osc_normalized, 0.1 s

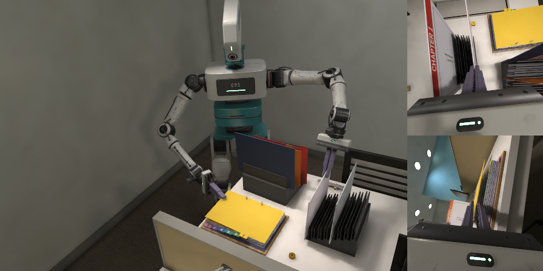R 587 -73 808, 80 60 -2, 2 -7 -100, 9. L 632 384 971, 34 -23 -91, -47 -88 5, 3. Base. Camera 1846 84 1891, -86 -14 -50, -11 99 -11

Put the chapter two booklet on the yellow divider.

[-0.036, -0.095, -0.001, 0.000, 0.000, 0.000, 0.85, 0.023, -0.001, 0.153, -0.002, -0.020, -0.001, 0.99, 0.000, 0.000, 0.000]
